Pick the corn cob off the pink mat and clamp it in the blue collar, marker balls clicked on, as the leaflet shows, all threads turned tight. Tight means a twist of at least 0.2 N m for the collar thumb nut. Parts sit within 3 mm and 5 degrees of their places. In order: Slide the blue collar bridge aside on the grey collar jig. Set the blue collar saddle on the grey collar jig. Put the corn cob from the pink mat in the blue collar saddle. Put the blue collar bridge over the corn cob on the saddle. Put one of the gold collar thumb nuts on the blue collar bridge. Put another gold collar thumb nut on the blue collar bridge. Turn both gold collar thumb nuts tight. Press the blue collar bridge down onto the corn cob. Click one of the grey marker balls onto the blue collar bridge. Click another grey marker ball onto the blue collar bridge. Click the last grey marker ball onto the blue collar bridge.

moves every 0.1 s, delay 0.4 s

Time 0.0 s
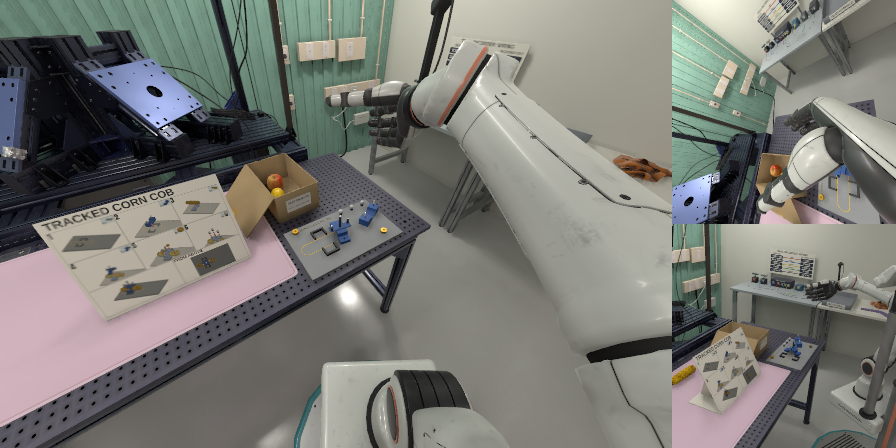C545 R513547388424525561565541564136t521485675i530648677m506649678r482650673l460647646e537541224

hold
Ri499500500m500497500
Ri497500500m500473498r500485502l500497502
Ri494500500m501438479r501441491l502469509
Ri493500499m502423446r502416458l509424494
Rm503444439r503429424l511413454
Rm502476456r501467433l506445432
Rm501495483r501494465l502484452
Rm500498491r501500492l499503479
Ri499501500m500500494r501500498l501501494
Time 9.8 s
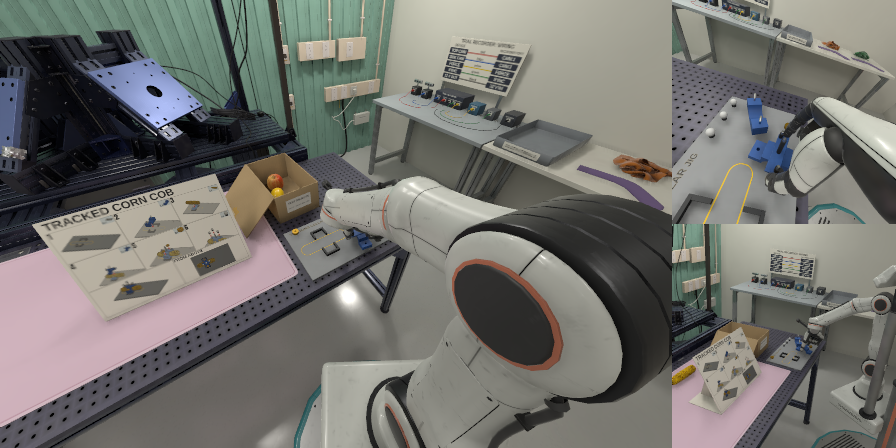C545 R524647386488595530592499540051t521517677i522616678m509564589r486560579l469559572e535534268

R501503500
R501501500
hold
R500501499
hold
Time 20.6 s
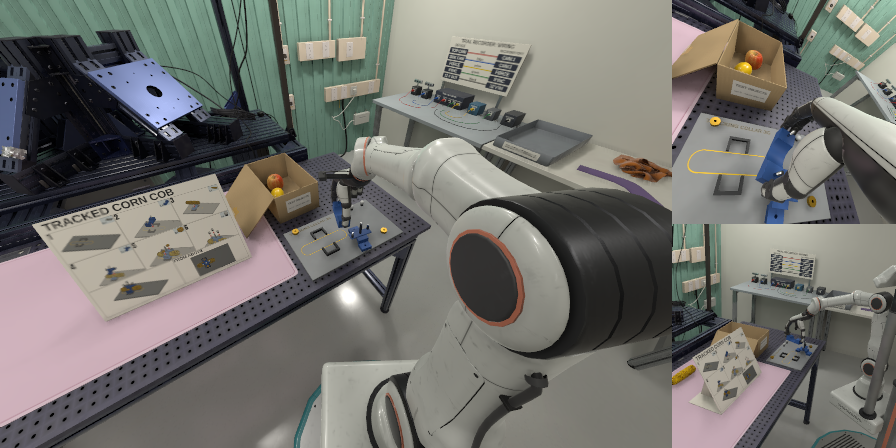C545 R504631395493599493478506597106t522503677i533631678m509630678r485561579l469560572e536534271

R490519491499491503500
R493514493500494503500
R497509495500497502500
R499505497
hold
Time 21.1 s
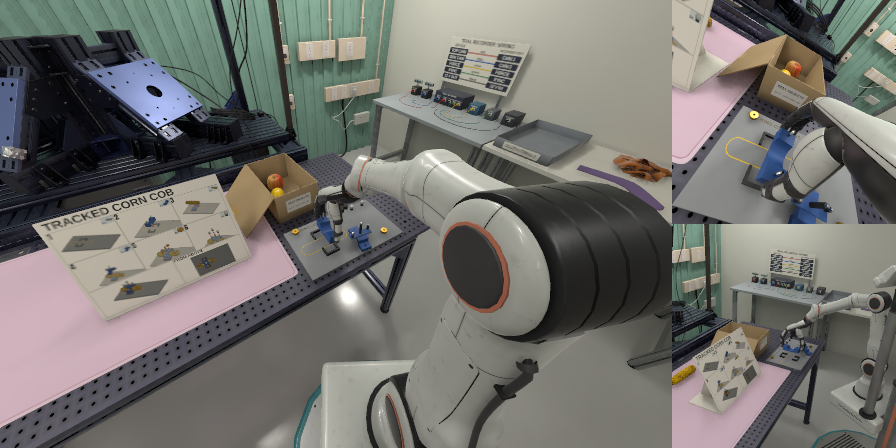C545 R493643386490599489452505588106t522503677i533631678m509630678r485561579l469560572e535535274

R501499500500500501500
R501499500
hold
R500500499
R500502499500499500500
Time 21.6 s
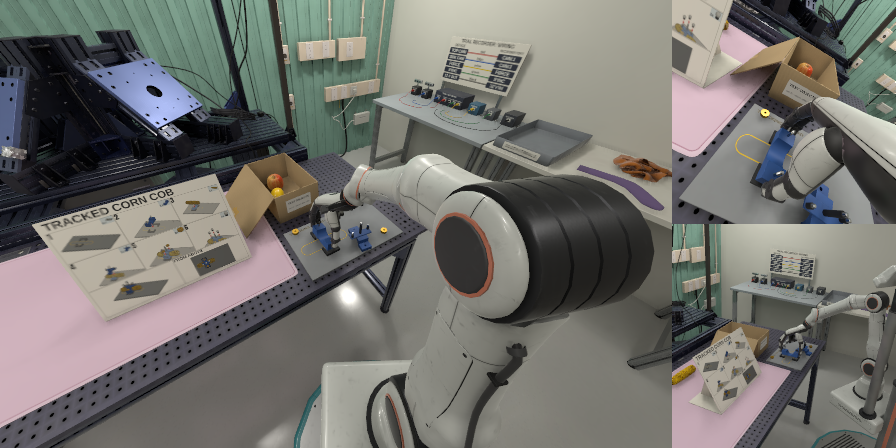C545 R491648384489599488447504585106t522503677i533631678m509630678r485561579l469560572e535535277

R500504499
R500504499
R500503498
R500502500
R499501502
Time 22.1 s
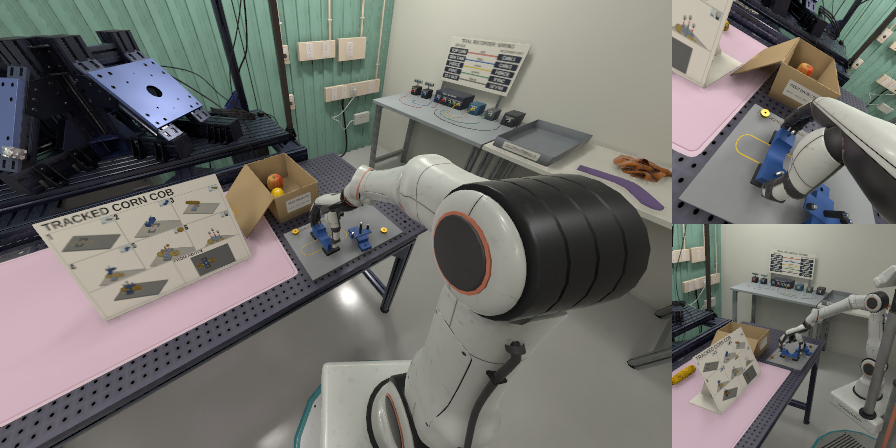C545 R491648385489599488446504584106t522503677i533631678m509630678r485561579l469560572e535535277

R498501503501500500500
R499501501502500501500
R501502499502500502500
R504501500502500501500
R505501501503500500500
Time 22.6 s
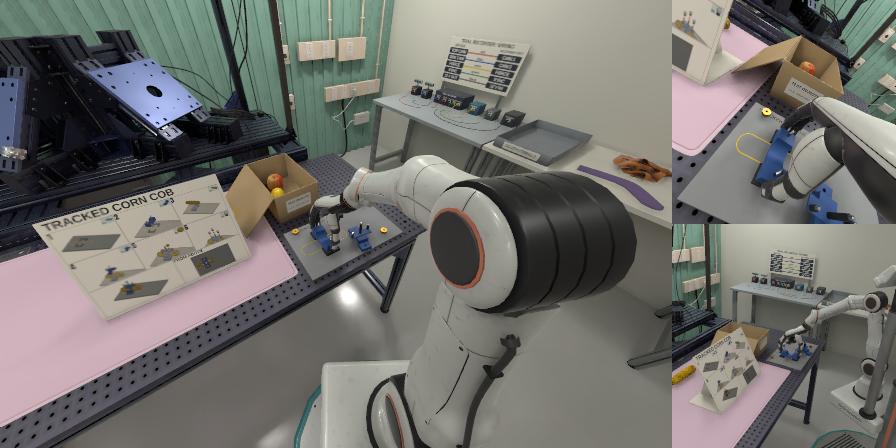C545 R490650385489599488446504584106t522502677i533630678m509630678r485561579l469560572e535536279

R504501500503500499500
R501501498503500497500
R499502497504500494500t499522500
R498503497504500493500
R497503497504500494500
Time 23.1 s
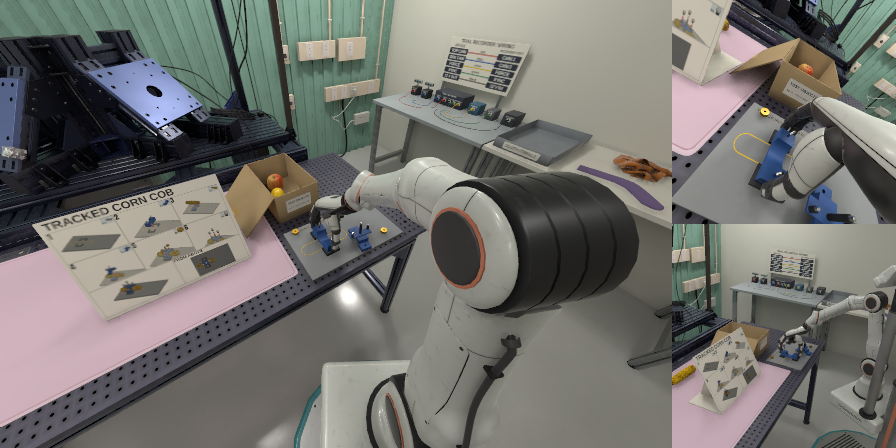C545 R491651386487599492446500584106t522502677i533630678m509630678r485561579l469560572e535536278

R498503497504500495500
R499502497
R499502498501500499500
hold
hold
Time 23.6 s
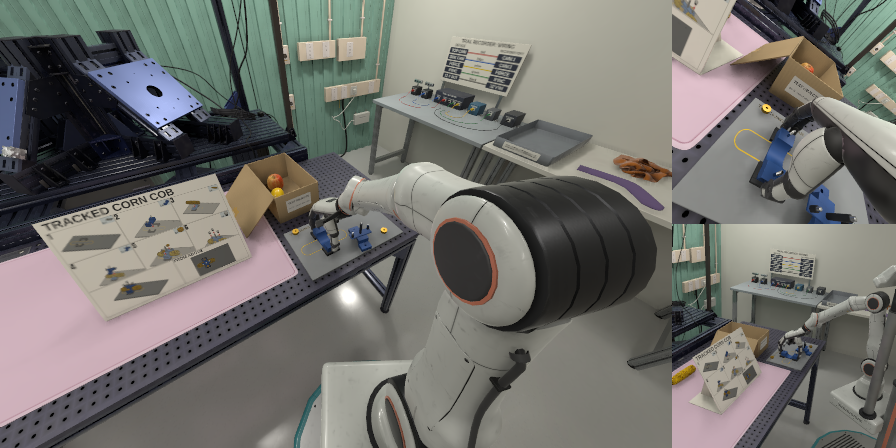C545 R490653385497600498446500584106t522502677i534630678m509630678r485561579l469560572e534535275

R501499500500500500500
hold
hold
hold
hold
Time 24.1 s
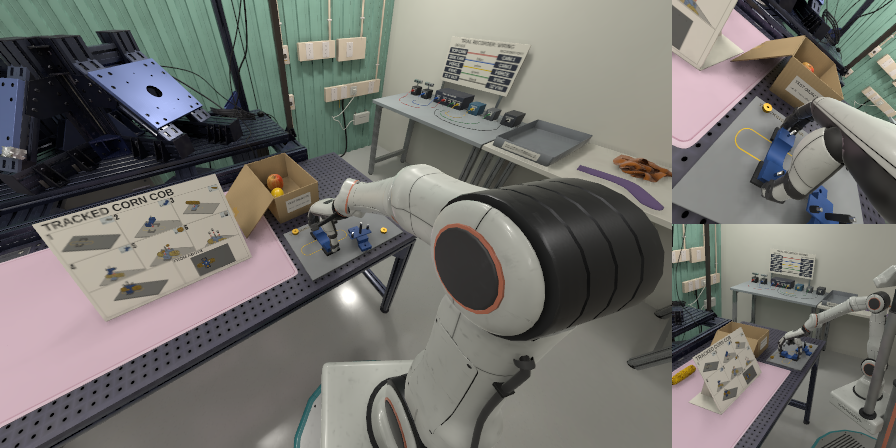C545 R490653385500600500446500584106t521502677i533630678m509630678r485561579l469560572e534535275

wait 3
Rt500519501i500493501m500490500
Rt500509501i500497500m500495500
Rt500499500i500501500m500501500r501500500l499500500
Rt500499500
Rt500499500i500502500m500502500
Rt500498500i500502500m500502500
Rt500496500i500504500m500504500r499500500l501500500
Rt500494500i500506500m500507500r499500504l501500502
Rr499498505l502496505
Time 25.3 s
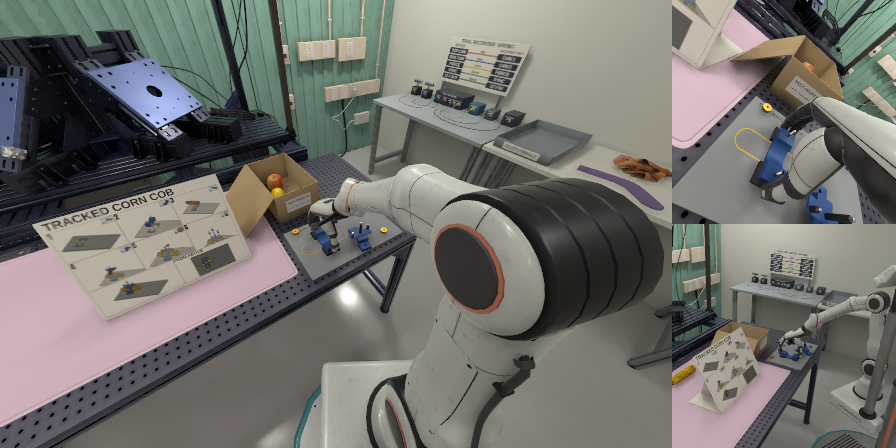C545 R490653385500600500446500584111t522500677i534633678m509632678r486561579l467559572e534535275

Rm500503500r500497510l502497509
Rl501499504
Rr500501505l501500502
R500500498r500500503l500500502
R500496498r500500503
R500491499t500501500m500499500r500498503l501499505
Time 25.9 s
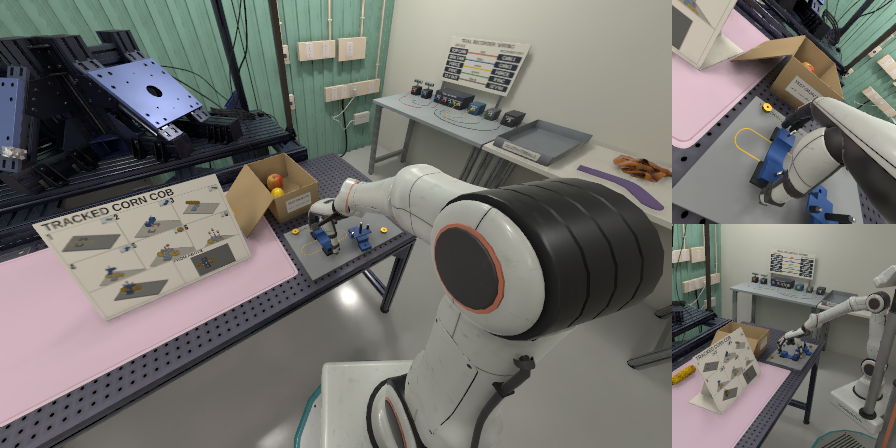C545 R490653385500600500446500584124t522494677i534639678m509639678r486558587l469556579e534535274

R501484501501501501500t500507500i500494500m500493500r500499502
R501480504t500512500i500489500m500488500
R502476508502503501500t500512500i500489500m500488500
R502472512503505501500t500511500i500490500m500488500
R502470517505506502500t499500500i500489500m500488500
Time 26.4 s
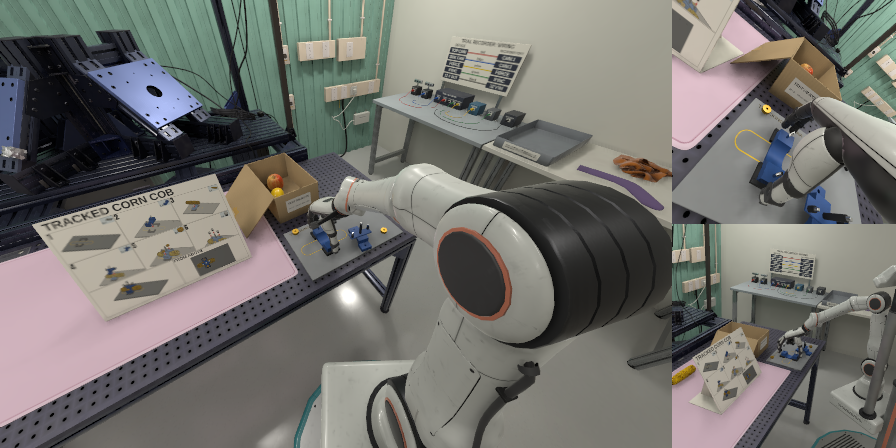C545 R490650385500600501446499584123t522494677i534639678m509639678r486557593l470556583e534535273

R503470523506507502500t500498500i500489500m500489500
R504471528507509503500i500496500m500495500
R503474531507510503500t500498500i500496500m500497500
R503477532507509503500t500506500l500500499
R503481532507509503500t500501500i500500499m500499500l501500500
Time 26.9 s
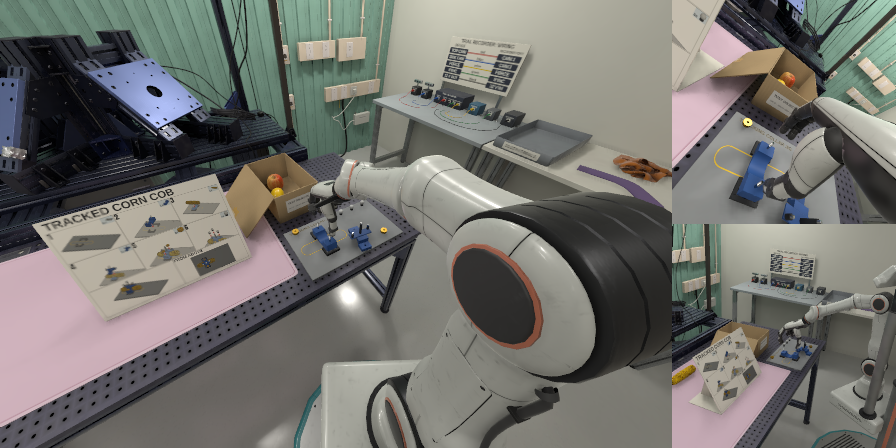C545 R491636392497600507453493588091t521507677i534621678m509619678r486557594l470555585e535534269

R504486529507508503500t500505500i500498500l501500500
R503490525506507503500t500508500i500499500l500500501
R503493521505505503500t500505500i500497500m500497499l499500500
R502496516504504502500t501517499i499491499m500491498r500500497l500501497
R502498510503503501500t500502500i501500500m500501500r500499500l501500500
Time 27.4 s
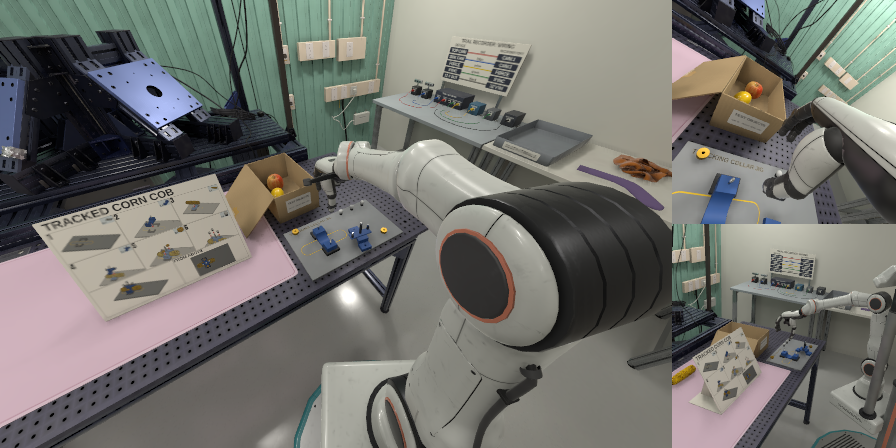C545 R492624410494598519470480593086t521507677i534616678m509614678r486557594l470555584e535535273

R501499505t500503500i500503500r500500501
R501499502t499498500i500505500m500505501
hold
R501499499501500500500
hold
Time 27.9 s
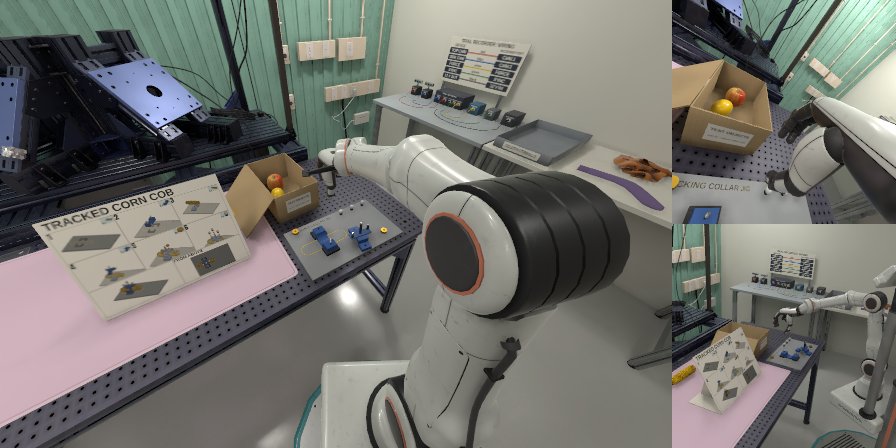C545 R493621420492596526479473594070t522519677i534611678m509611677r486557593l470556584e533536278

hold
R501497499
R501493499e500494500
R501487499e500487500
R500482499e500482501
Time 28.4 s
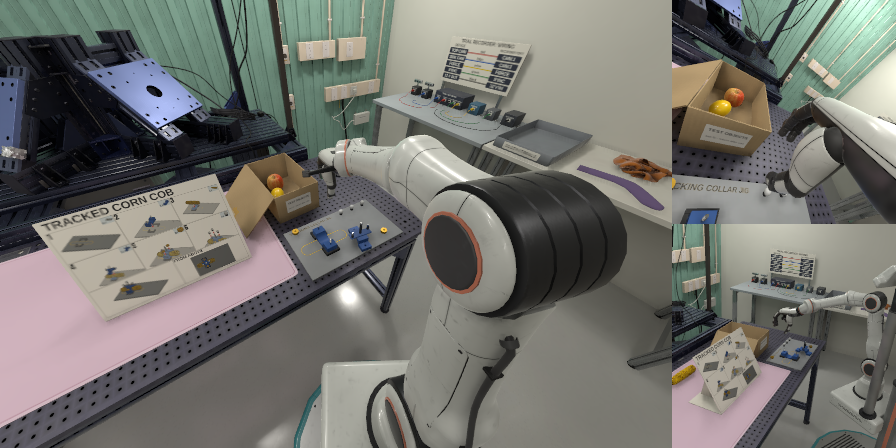C545 R493621420492596527479472594074t521519676i533614678m509614678r486557594l470555585e533536278

R500479499e500480500
R501474499e500479499
R501473499e500479498
R501476499e500480499
R501480499e500480500
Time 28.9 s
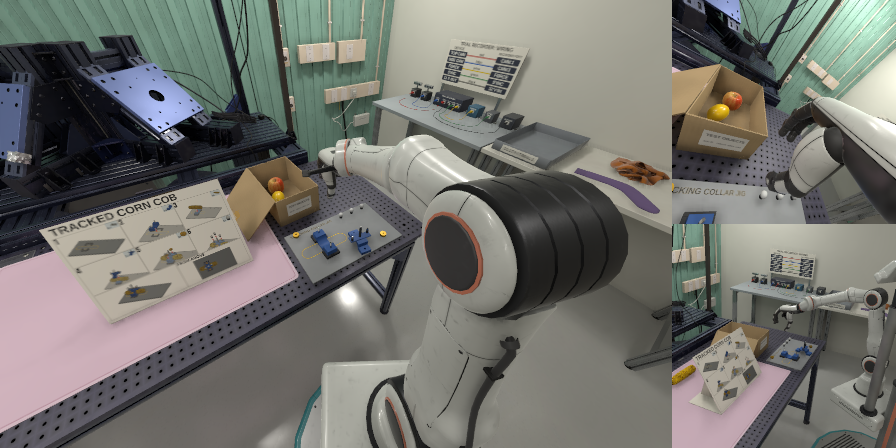C545 R493621420492596527479472594074t521519676i533614678m509614678r486557594l470555585e533537278

R501480499e500480500
R501479499e500480500
R500480499e500480500
R500479499e500480500
R501478499e500480500
